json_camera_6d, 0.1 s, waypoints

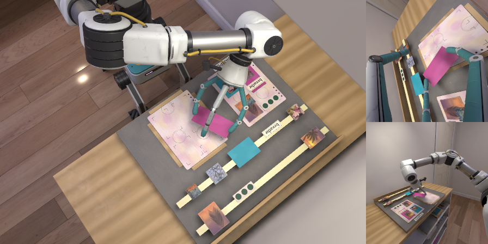R 79 7 950, -33 81 49, 35 -38 86, 116, tips 0 -61 199, 59 31 200, -59 31 200. Base. Camera 997, 0 -31 -95
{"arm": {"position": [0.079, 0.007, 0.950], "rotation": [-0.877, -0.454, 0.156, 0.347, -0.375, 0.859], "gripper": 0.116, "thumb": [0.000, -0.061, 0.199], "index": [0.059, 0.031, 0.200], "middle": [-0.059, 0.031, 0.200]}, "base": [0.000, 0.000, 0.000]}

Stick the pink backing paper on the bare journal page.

{"arm": {"position": [0.028, -0.021, 0.960], "rotation": [-0.708, -0.668, 0.228, 0.509, -0.260, 0.821], "gripper": 0.101, "thumb": [0.000, -0.062, 0.200], "index": [0.051, 0.029, 0.199], "middle": [-0.052, 0.030, 0.200]}, "base": [0.000, 0.000, 0.000]}
